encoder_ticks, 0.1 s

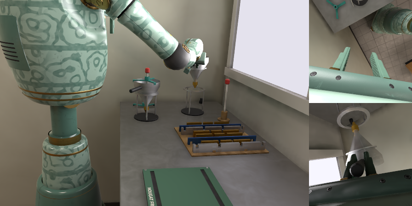R joints 42 26 -40 76 -143 41 -13, 653 -155 284, 75 44 -49, -49 87 3, 18. L joints 82 46 -66 118 146 -139 -136, 379 200 437, 0 0 -100, -98 -18 0, 50. Torso joints 556. Base. Camera -497 -927 473, 71 64 -28, 68 -74 3
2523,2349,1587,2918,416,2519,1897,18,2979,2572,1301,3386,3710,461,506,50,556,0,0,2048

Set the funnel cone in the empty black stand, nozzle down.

2498,2326,1585,2852,468,2444,1857,0,2979,2572,1301,3387,3710,461,506,50,556,0,0,2048
